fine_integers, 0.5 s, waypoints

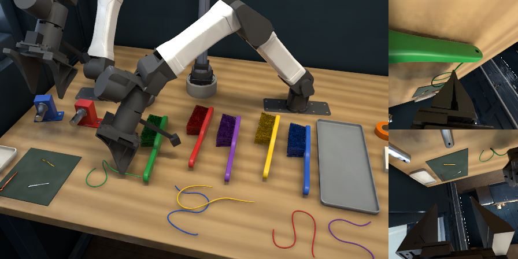R 301 -343 1022, 70 -13 -70, 20 98 1, 75. L 398 -151 876, 53 -39 -76, 85 27 45, 0. Camera 930 80 1474, -76 -9 -65, -11 99 0
30054,-34261,102183,2368,23326,-873,7500,39781,-15111,87555,15610,18594,537,0

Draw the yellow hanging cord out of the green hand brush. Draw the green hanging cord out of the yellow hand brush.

30051,-34246,102165,2367,23331,-872,7496,39489,-14881,87755,15626,18596,539,0
